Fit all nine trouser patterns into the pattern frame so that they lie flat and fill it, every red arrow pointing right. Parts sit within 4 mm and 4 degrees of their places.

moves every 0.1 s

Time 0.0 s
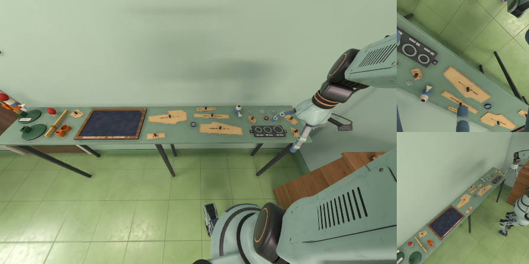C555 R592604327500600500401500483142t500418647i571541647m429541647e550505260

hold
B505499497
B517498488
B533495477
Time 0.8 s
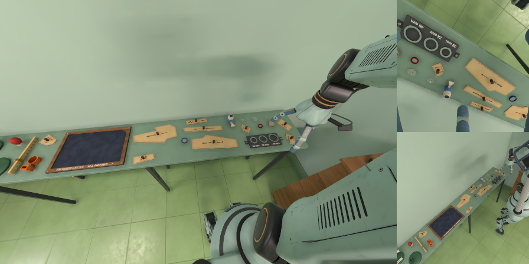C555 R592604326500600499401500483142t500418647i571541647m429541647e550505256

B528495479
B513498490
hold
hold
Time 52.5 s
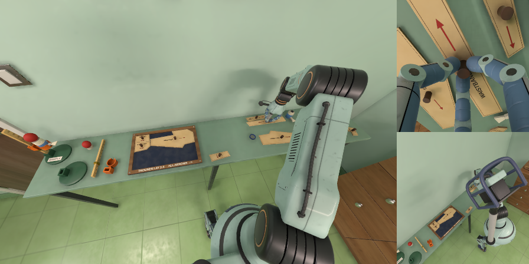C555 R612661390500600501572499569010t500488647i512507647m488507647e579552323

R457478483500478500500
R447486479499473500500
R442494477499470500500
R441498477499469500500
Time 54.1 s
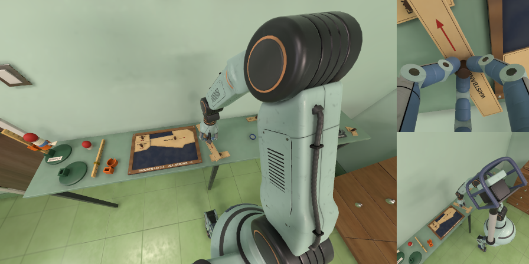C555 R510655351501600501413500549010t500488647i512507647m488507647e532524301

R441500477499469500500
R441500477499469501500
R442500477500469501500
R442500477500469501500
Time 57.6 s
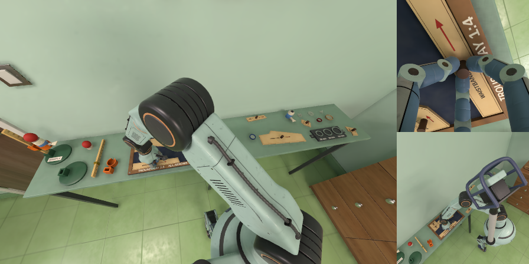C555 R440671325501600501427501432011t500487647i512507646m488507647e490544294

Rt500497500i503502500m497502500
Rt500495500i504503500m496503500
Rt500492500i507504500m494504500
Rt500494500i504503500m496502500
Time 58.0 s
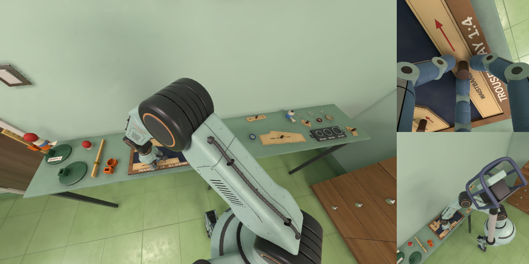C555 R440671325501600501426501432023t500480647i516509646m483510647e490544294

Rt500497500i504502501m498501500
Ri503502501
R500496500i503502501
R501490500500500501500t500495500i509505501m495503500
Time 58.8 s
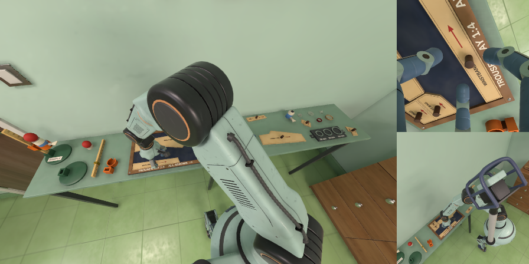C555 R447659326500600501422500437054t500465647i531517647m470517647e496536292

R547484510499514500500
R556492513500517500500
R560498513500519500500
R562500513500519499500
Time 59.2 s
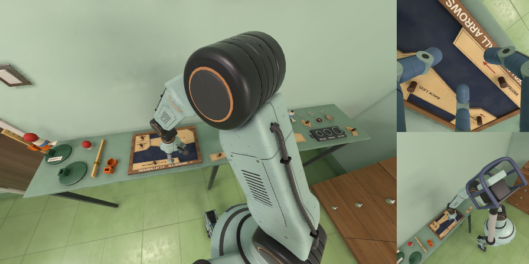C555 R471656331499600500408499460055t500464647i531518647m470517647e510527293

R562500514500519499500
R563500514500519499500
R562500513500519499500
R562500513500519499500
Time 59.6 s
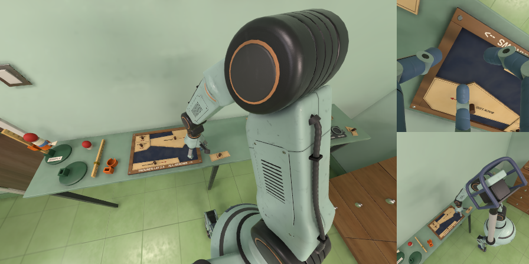C555 R498656336499600500401499487055t500464647i531518647m470517647e524522295

R562500513500519499500
R562500514500519499500
R561500514500518499500
R562500514500519499500
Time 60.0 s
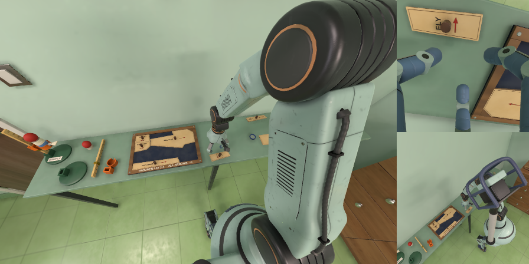C555 R522656341499600500401499512055t500464647i531518647m470517647e536520296

R563500514500519499500
R562500514500519499500
R562500514500519499500
R562501514500518499500
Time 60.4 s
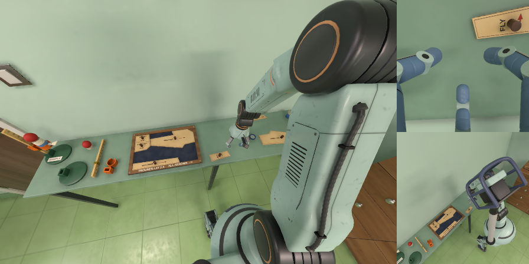C555 R553656347499600500410499543055t500464647i531518647m470517647e548520299

R562501514500519499500
R562500514500519499500
R562500515500519499500
R562500515500519499500
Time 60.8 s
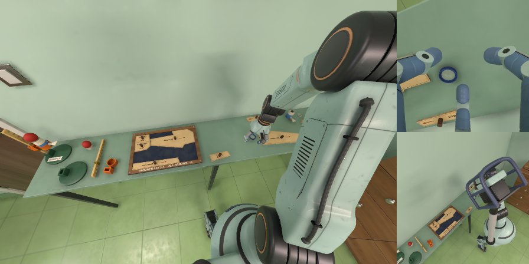C555 R580656352499600500426499567055t500464647i531518647m470517647e560524302

R562501514500519499500
R562501514500519499500
R562500514500518499500
R561500514500518499500
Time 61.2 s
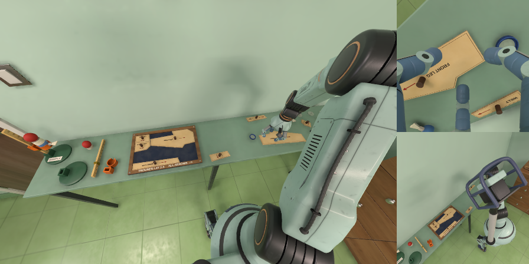C555 R604656357499600500445500583055t500464647i531518647m470517647e574530306

R555501512500517499500
R548501511501515499500
R532500508501510499500
R519500504500506499500
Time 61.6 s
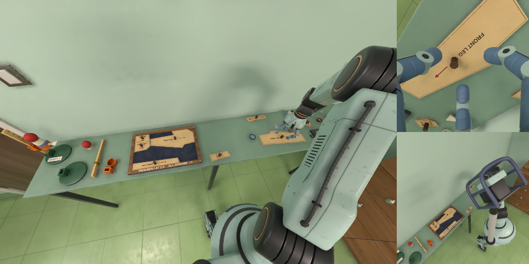C555 R625656362500600500465500594055t500464647i531518647m470517647e584537309

R509500502
R503500501
hold
hold
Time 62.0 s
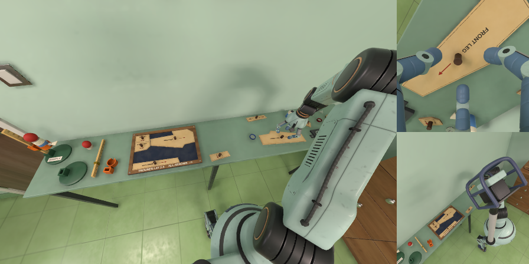C555 R626656362500600500466500594055t500464647i531518647m470517647e585538309

hold
R504502502t500506500i495498500m505497500
R509506505
R513511507t500506500i496498500
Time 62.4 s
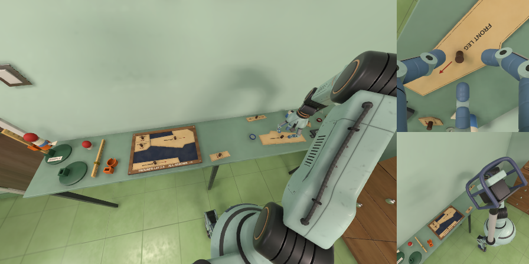C555 R628657363500600500466500594047t500469647i528516647m473515647e586539310

R514516508t500503499i497498499m503498499
R509521505t500506498i493496498m507496498
R503524502t500500499i499499500m501500500
R500522500t500499501m499501501
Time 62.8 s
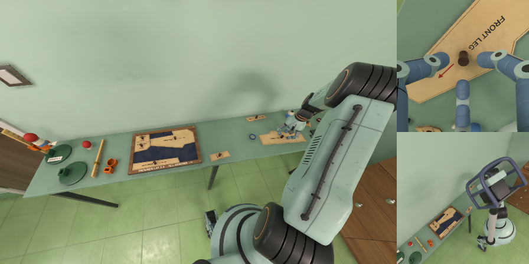C555 R632667365500600500466500594037t500473646i523514646m478513646e590547314

R500518500t500498501i502501501m498501501
R500512500t500503500i496498499m504498499
R500508500t500502500i498499500m501499500
Rt500503499i497498499m504498499
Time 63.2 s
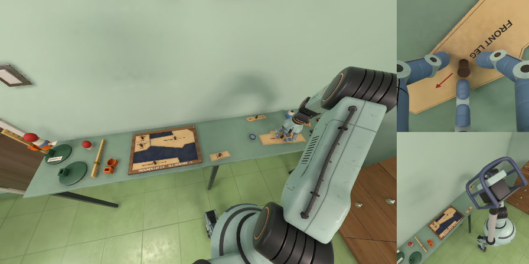C555 R632672365500600500466500594035t500474646i522513646m478513646e591550315

Rt500499500i501500500m499500500
Rt500500501i500500501
Rt500500501m499501501
Rt500505500i497498501m503498501
R500501500t500506500i496497500
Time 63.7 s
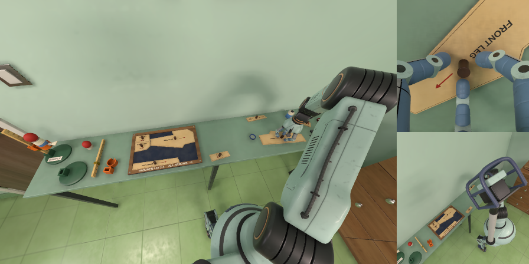C555 R632672365500600500466500594032t500477647i521512647m479512647e591550315

Rt500506500i495497500m505497500
Rt500505500i495497500m505497500
Rt500506500i495498500m505497500
Rt500506500i495497500m505497500
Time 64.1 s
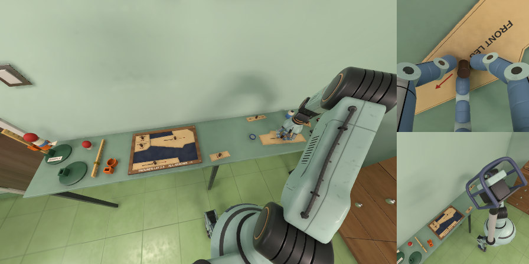C555 R632672365500600500466500594018t500484647i515509647m485509647e591550316

R500501500t500506500i495497500m505497500
Rt500506500i495497500m505497500
Rt500501500i495497500
Rt500503498i495497497m505497497
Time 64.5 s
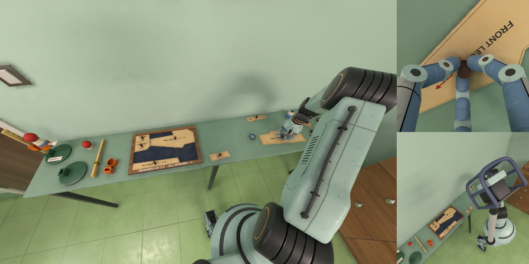C555 R632672365500600500466500594012t500487648i512507648m487507648e592550316

Rt500506496i491495494m509495494
R500497500t500509495i490495493m511494493
R500490500t500508496
R500480500
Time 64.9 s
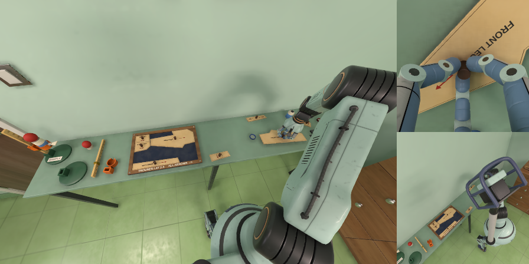C555 R632670365500600500466500594010t500488646i512507646m488506647e591549315

R499473500
R500469500
R500469500
R499476500
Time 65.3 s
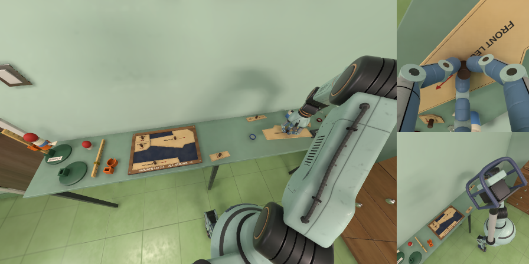C555 R632657365501600500466500594010t500488646i512507646m488506647e588542311

R496485499
R487493498
R476497497
R461500494
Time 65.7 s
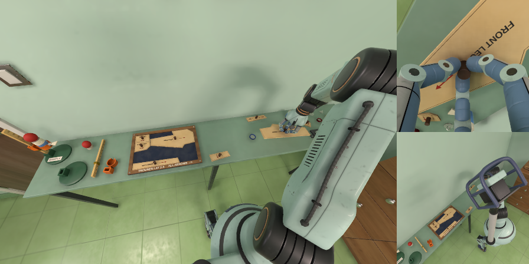C555 R624654364501600500466500594010t500488646i512507646m488506647e584538309

R449500492
R442499491
R440499491500499501500
R440499491
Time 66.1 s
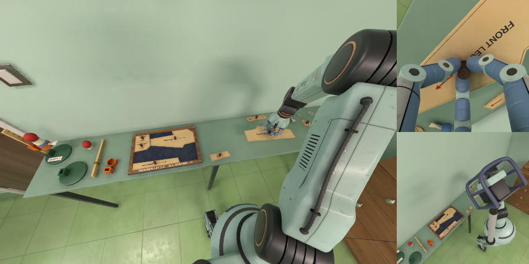C555 R599654361501600500465500594010t500488646i512507646m488506647e572530307

R439500491
R439500490
R438499490
R439499491500499501500
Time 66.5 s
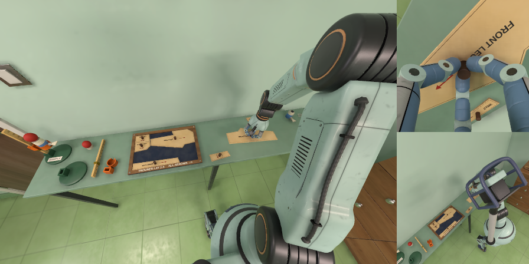C555 R572654357501600500465500594010t500488646i512507646m488506647e559524304

R439500491
R439500491
R438500491
R439499491499499501500
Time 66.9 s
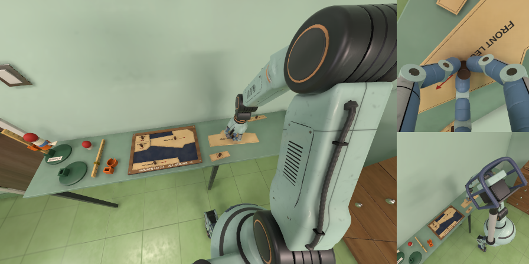C555 R545654353501600500464500593010t500488646i512507646m488506647e547522301

R440499491
R439500491500499501500
R438500491
R438500491
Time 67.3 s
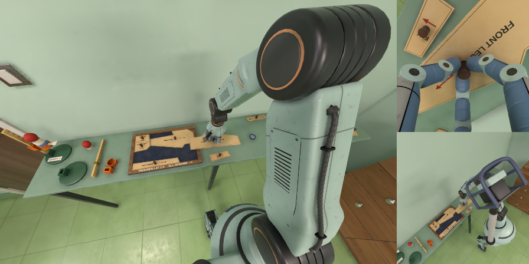C555 R519654349501600500463500593010t500488646i512507646m488506647e536522299

R439500491
R440500492500499501500
R438500492
R438500491
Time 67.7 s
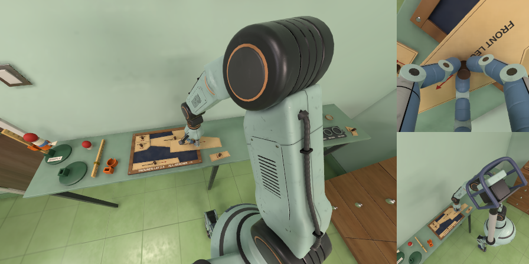C555 R492654346501600501462500593010t500488646i512507646m488506647e524524298

R439500491499499501500
R439499492
R438500492
R439502491
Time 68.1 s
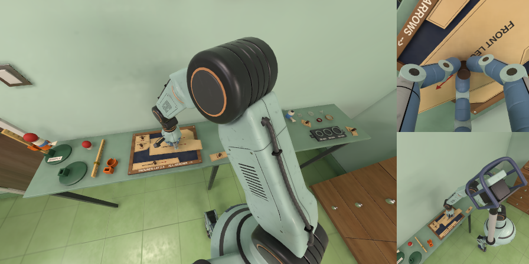C555 R465654342500600500462500592010t500488646i512507646m488506647e511530298

R441506491
R447512492500499501500
R457518494
R472522496
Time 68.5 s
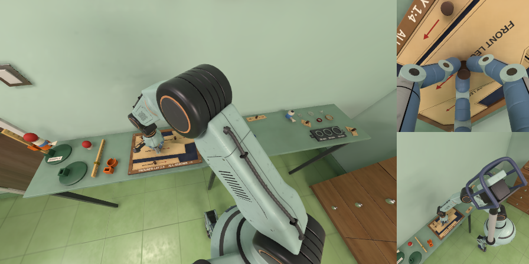C555 R444660339500600500461500592010t500488646i512507646m488506647e497540298

R484522498
R493517500
R499510501
R501504501
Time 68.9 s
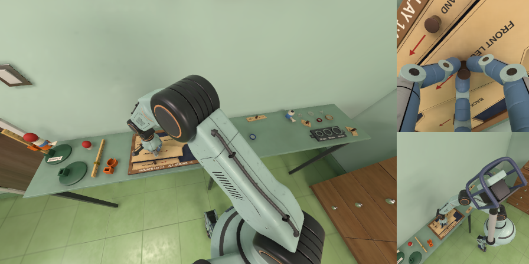C555 R441667339500600500461500592010t500488646i512507646m488506647e493546299

R501501500
hold
hold
R500502500501500498500
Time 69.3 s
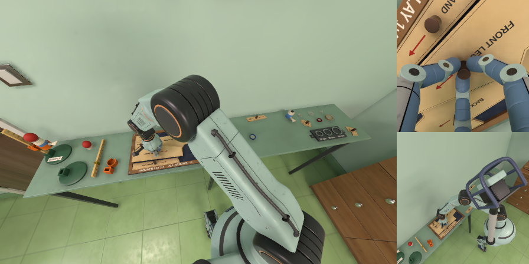C555 R441667339500600500461500592010t500488646i512507646m488506647e493546300

R500504501501501496500
R499505501
R500506500
R500506499
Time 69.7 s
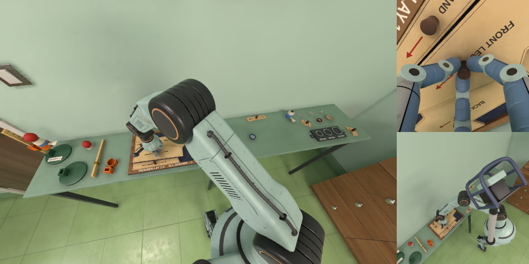C555 R441670339503600501462501592010t500488646i512507646m488506647e491548300

R500505500
R499504500
R499503501i491496496m511495494
hold
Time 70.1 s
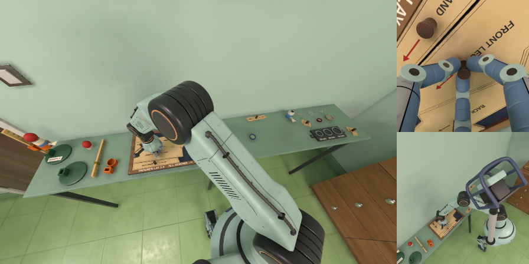C555 R441671339503600501462501592010t500488646i512507646m488507647e490550300

R500501500
R500501500
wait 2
R500501500t500503499i495498498m505497498
Rt500499500i499500500m501500500
Rt500498500i502501500m498501500
Rt500496500i504502500m497502500
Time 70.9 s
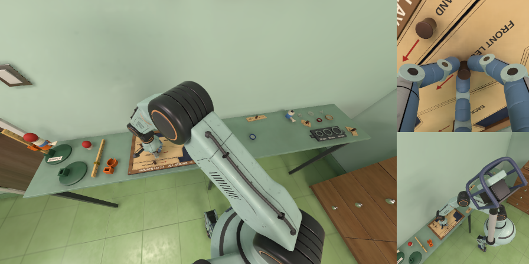C555 R441671339503600501462500592013t500487646i513507647m487508647e490550300

Rt500492500i507504500m494504500
Ri507505500m494503500
Ri507504500m496502500
Ri505503500
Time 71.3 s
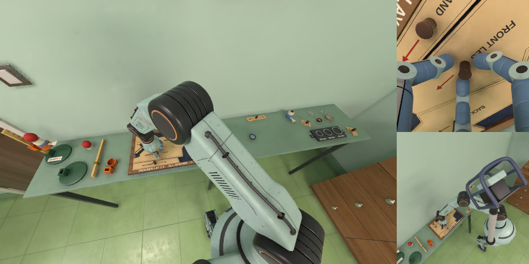C555 R441672339503600501462500592027t500479647i520511646m482511647e490550300

R500498500500500501500
R500494500500500503500
R502487500499500503500t500487500i510506500m489506500
R504478499t500485500m488507500
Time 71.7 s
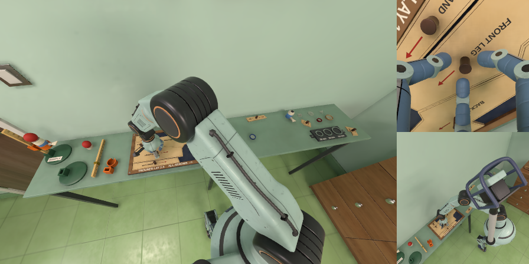C555 R441667339500600500461500592041t500472647i526515646m477513647e492547300

R511473499500499500500i507504501
R522473497
R535478496500499500500t500499500
R548486495500498500500
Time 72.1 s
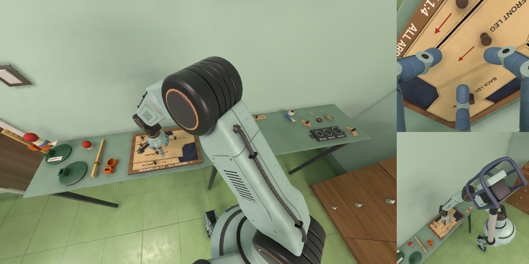C555 R453657338499600501460499592055t500464647i531518647m470518647e500537297

R556493494
R558497493500498499500
R560500492500497499500
R560500492499497499500
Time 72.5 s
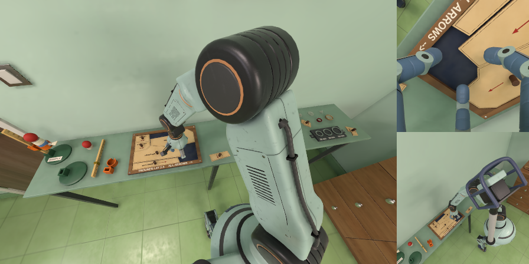C555 R479656334499600501456499590055t500464647i531518647m469518647e514526294

R560500493499497499500
R560500493
R559500493500498499500
R559500493500497499500
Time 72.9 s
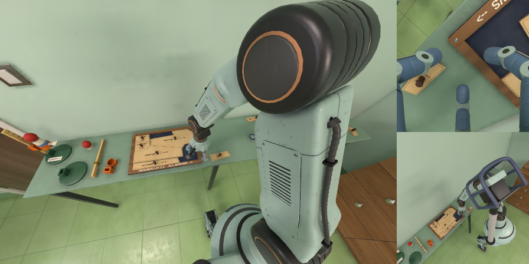C555 R505656331499600500453499588055t500464647i531518647m469518647e527520292

R555500494
R549500495500498499500
R538500495
R525500497500499499500
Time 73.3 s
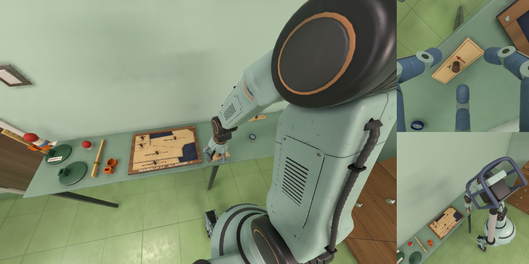C555 R524656328499600500451500587055t500464647i531518647m469518647e536516290

R513500499
R504500500
hold
hold
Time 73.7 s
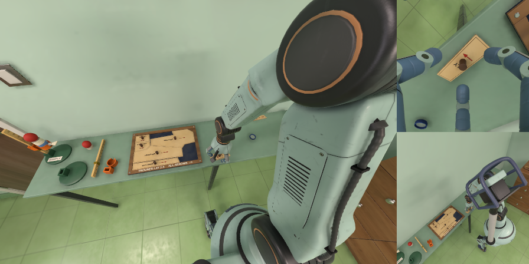C555 R526656328500600500450500587055t500464647i531518647m469518647e538516290

hold
R503503505t500505500i495497500m505497500
R506506511
R509511516t500505500i495497500m505497500
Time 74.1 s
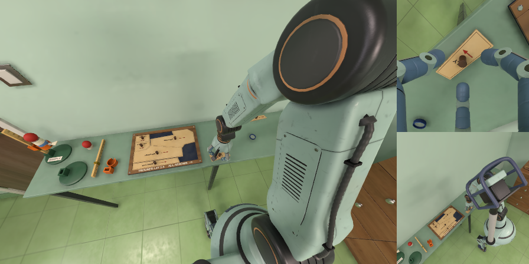C555 R528658331500600500450500587046t500469647i527516647m473515647e538517292

R511516518i496498499m504498499
R508521513t500506498i491495497m508496497
R505524506t500501500i499500500m501500500
R501522502m498501501
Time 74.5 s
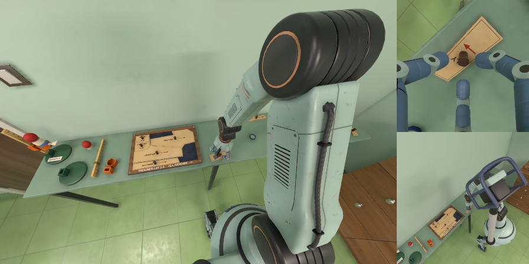C555 R531666335500600500451500587035t500473646i521512646m479513645e538523302

R500518501t500499501i502501501m498501501
R500513500t500503500i495497499m504497499
R500507500t500503500i499499500m501499500
R500503499t500503499i496497499m504498499
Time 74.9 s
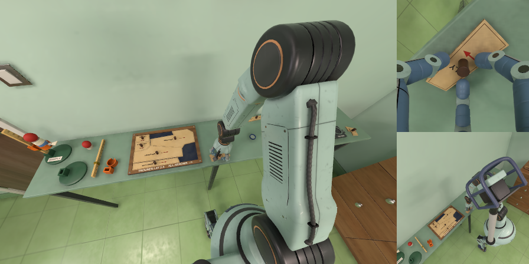C555 R531672335500600500450500587034t500474646i521512646m479512646e537527306

Rt500500501i501501500m499501500
R500500500t500499500
Rm498501501
Rt500505500i497498501m503498501
R500501500t500505500
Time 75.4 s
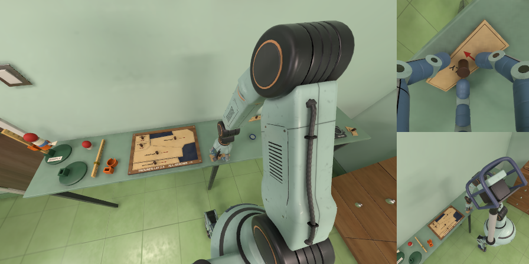C555 R531672335500600500450500587032t500477647i520512647m479512647e537527307

Rt500505500i496497500m504497500
Rt500505500i495497500m505497500
Rt500505500i495497500m505497500
Rt500505500i495497500m505497500
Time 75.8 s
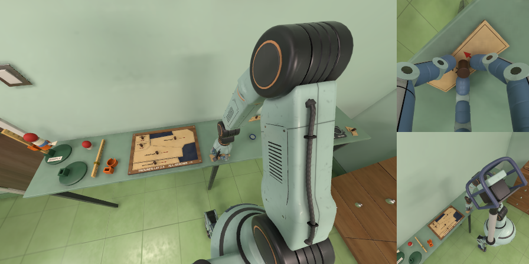C555 R531672335500600500450500587019t500483647i515509647m484509647e537528307

Rt500505500i495497500m505497500
R500501500t500505500i495497499m505497499
Rt500505500i495497499m505497499
Rt500502499i496498498m503498498
R500500500t500504497i494496496m506497496
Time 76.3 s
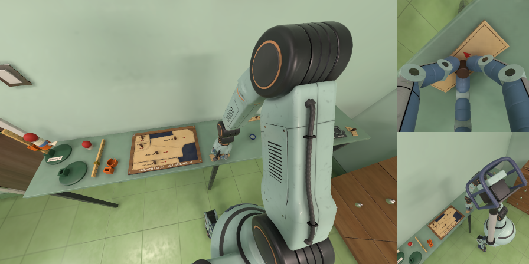C555 R531672335500600500450500587011t500487647i512507647m488507647e537528307

R500497500
R500491500i494497497m506497497
R499483500500499500500
R498476500500497500500
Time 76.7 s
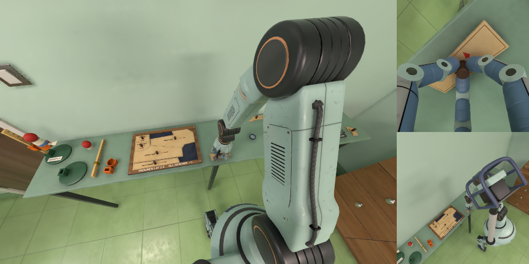C555 R531670335500600500450500587011t500487646i511506647m488507646e537525304

R493471501500492500500
R487471502500487500500
R481478504500480500500
R477486505500475500500
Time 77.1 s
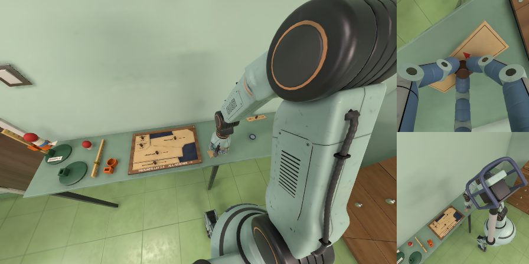C555 R525657336500600500434500575011t500487646i511507647m488507646e537519295

R474493506500472500500
R472498506500470500500
R472500506500470500500
R472500506500470500500
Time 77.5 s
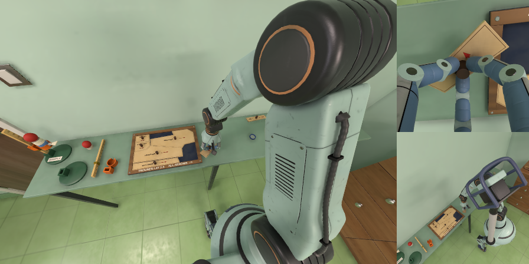C555 R514655339500600501408500540011t500487646i511507647m488507646e532520295

R472500505500470500500
R472500505500470501500
R473502506500470501500
R474505506500471500500
